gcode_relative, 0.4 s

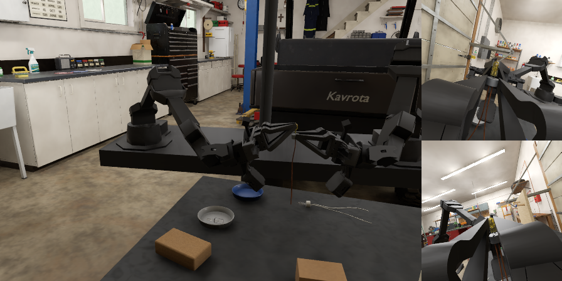R 501 56 1031, 2 92 39, 100 -2 -1, 8. L 499 74 1010, 16 -97 20, -99 -16 -1, 16. Camera 1182 -5 1201, -94 -17 -29, -17 98 0

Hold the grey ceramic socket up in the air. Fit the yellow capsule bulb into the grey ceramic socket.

T1 G91 G1 X0.1 Y0.7 Z-3.8 A-0.1 B-0.1 C-0.1 S0.0
T2 G91 G1 X0.3 Y0.5 Z-0.5 A0.1 B-0.1 C0.1 S6.1
